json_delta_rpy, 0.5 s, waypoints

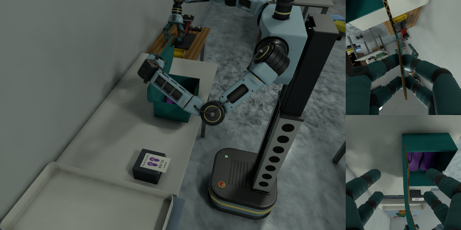R 575 -245 1058, 1 50 -86, -100 2 0, 60, tips 19 -38 131, 19 38 131, -19 38 131, -19 -38 131. L 554 90 1101, 14 -93 -35, 92 -1 40, 0, tips 19 4 130, 19 -10 130, -19 -6 130, -19 8 131. Base. Camera 192 1078 1709, 21 -71 -68, -96 -28 -1

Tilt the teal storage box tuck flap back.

{"right": {"position": {"x": 0.4, "y": 0.1, "z": 0.0}, "grip": 0.54, "thumb": {"thumb_x": 0.0, "thumb_y": 0.0, "thumb_z": -0.2}, "index": {"index_x": 0.0, "index_y": 0.3, "index_z": 0.0}, "middle": {"middle_x": 0.0, "middle_y": 0.0, "middle_z": -0.1}, "ring": {"ring_x": 0.0, "ring_y": -0.4, "ring_z": -0.3}}, "left": {"position": {"x": -29.4, "y": 1.4, "z": -13.8}, "rotation": {"roll": -0.5, "pitch": -36.0, "yaw": -0.1}, "thumb": {"thumb_x": 0.0, "thumb_y": -7.7, "thumb_z": -3.6}, "index": {"index_x": 0.0, "index_y": 16.8, "index_z": -8.2}, "middle": {"middle_x": 0.0, "middle_y": 15.2, "middle_z": -8.1}, "ring": {"ring_x": 0.0, "ring_y": -18.7, "ring_z": -10.0}}}
